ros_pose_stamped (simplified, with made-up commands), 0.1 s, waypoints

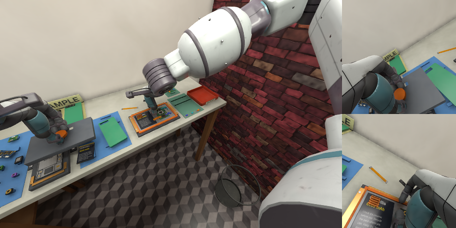R 664 -191 33, 0 0 -100, 98 -18 0, 8, tips 24 38 133, 26 78 135, 9 54 93. L 629 143 118, 2 -3 -100, -100 0 -2, 28, tips 21 -35 154, 34 -83 155, 9 -83 154. Base. Camera 248 -43 428, 60 -38 -70, -53 -85 0
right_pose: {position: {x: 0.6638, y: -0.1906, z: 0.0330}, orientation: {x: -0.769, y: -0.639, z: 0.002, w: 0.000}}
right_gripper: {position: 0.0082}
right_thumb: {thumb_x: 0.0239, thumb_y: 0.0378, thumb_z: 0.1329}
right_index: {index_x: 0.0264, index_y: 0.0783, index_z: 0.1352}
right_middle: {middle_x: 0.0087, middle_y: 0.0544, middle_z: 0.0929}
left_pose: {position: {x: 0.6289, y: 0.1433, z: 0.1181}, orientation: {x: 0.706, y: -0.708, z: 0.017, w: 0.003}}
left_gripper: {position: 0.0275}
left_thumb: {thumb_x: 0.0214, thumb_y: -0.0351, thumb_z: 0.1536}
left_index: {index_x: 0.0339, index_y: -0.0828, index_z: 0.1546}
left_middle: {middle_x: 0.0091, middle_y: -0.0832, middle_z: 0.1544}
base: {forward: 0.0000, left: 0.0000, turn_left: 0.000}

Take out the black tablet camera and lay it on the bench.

right_pose: {position: {x: 0.6635, y: -0.2173, z: 0.0227}, orientation: {x: -0.778, y: -0.628, z: 0.003, w: 0.000}}
right_gripper: {position: 0.0094}
right_thumb: {thumb_x: 0.0240, thumb_y: 0.0379, thumb_z: 0.1329}
right_index: {index_x: 0.0261, index_y: 0.0781, index_z: 0.1361}
right_middle: {middle_x: 0.0087, middle_y: 0.0543, middle_z: 0.0925}
left_pose: {position: {x: 0.6292, y: 0.1433, z: 0.1183}, orientation: {x: 0.706, y: -0.708, z: 0.017, w: 0.003}}
left_gripper: {position: 0.0120}
left_thumb: {thumb_x: 0.0219, thumb_y: -0.0441, thumb_z: 0.1516}
left_index: {index_x: 0.0327, index_y: -0.0767, index_z: 0.1535}
left_middle: {middle_x: 0.0091, middle_y: -0.0790, middle_z: 0.1532}
base: {forward: -0.0004, left: 0.0000, turn_left: 0.000}
